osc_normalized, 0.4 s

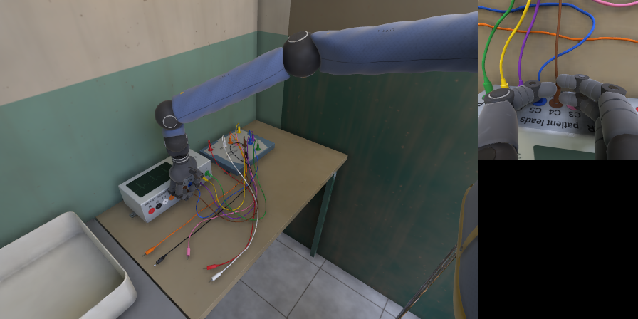R 930 -40 44, 4 -9 -100, 9 99 -8, 1, tips 0 -14 160, 15 7 161, -15 12 160. Base. Camera 309 452 778, 48 -64 -60, -81 -59 -2

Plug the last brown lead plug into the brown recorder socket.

[0.047, -0.005, 0.003, -0.002, -0.004, 0.000, 1.00, 0.000, 0.000, 0.000, 0.000, 0.000, 0.000, 0.000, 0.000, 0.000, 0.000, 0.000, 0.000]
